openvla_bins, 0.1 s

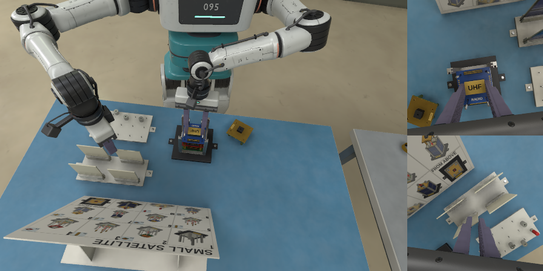R -288 35 664, -8 51 86, -65 -68 34, 16. L -32 -19 768, -9 65 76, -99 -11 -2, 45. Base. Camera 1603, 8 -51 -86

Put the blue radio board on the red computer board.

128 128 128 128 128 128 31 128 128 128 128 128 128 119 128 128 128
